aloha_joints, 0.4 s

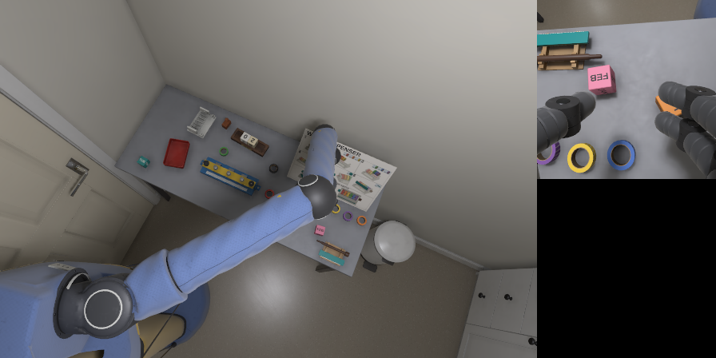R joints 97 62 -147 66 -81 29 22, 467 -829 151, -58 8 -81, 39 90 -19, 56, tips 0 -40 176, 15 38 178, -15 38 178. Torso joints 911. Base. Camera 138 -587 1593, 29 -2 -96, 4 -100 3
[1.689, 1.076, -2.568, 1.151, -1.413, 0.504, 0.391, 0.37, 0.000, -0.040, 0.176, 0.015, 0.038, 0.178, -0.015, 0.038, 0.178, 0.911, 0.000, 0.000, 0.000]

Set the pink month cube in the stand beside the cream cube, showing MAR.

[1.503, 1.057, -2.554, 0.955, -1.381, 0.642, 0.016, 0.37, 0.000, -0.040, 0.176, 0.015, 0.038, 0.178, -0.015, 0.039, 0.178, 0.915, 0.000, 0.000, 0.000]
